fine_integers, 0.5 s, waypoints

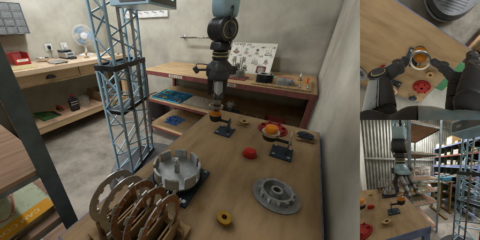R 511 -230 950, 0 0 -100, -18 98 0, 54, tips 0 -39 176, 30 114 166, 0 38 178, -30 115 165. Camera 599 -951 1238, -29 84 -46, 95 32 -1
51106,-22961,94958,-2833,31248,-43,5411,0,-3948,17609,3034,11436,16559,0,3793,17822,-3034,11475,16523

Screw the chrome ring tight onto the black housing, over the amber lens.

51250,-22944,92405,-2827,31248,-47,3903,0,-3788,17584,3034,11427,16566,0,3454,17781,-3034,11524,16489
